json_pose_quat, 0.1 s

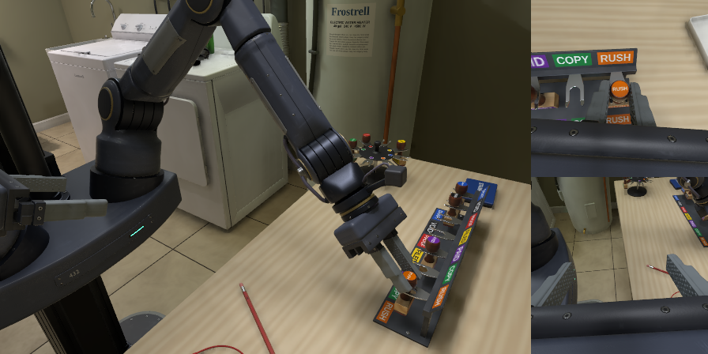R 294 -79 267, 12 88 -45, 99 -11 5, 110. L 682 168 93, 69 -15 -70, -21 -98 0, 22. Camera 745 -271 512, -50 71 -49, 83 55 -6
{"right": {"position": [0.294, -0.079, 0.267], "rotation": [0.333, -0.626, -0.577, -0.405], "gripper": 0.110}, "left": {"position": [0.682, 0.168, 0.093], "rotation": [0.039, 0.918, -0.097, 0.383], "gripper": 0.022}}

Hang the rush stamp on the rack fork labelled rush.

{"right": {"rotation": [0.332, -0.626, -0.577, -0.406]}, "left": {"position": [0.688, 0.168, 0.091], "rotation": [0.039, 0.918, -0.097, 0.384], "gripper": 0.000}}
